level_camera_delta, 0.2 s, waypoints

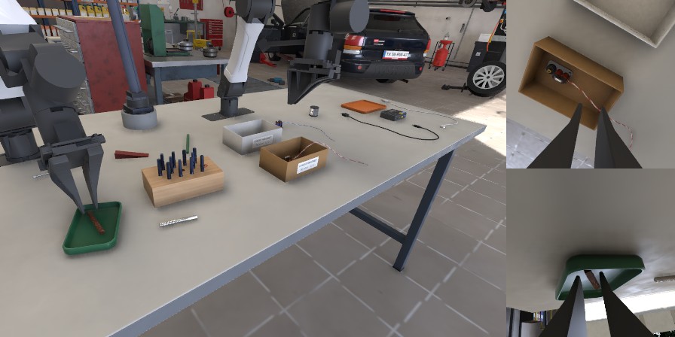R -259 295 382, 43 78 -46, 74 -1 68, 17. L 104 168 665, -3 99 -15, 58 14 80, 17. Camera 318, 3 48 88, 100 -6 0

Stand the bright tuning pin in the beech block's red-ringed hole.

R496482505501501500500 L475504457496484507500
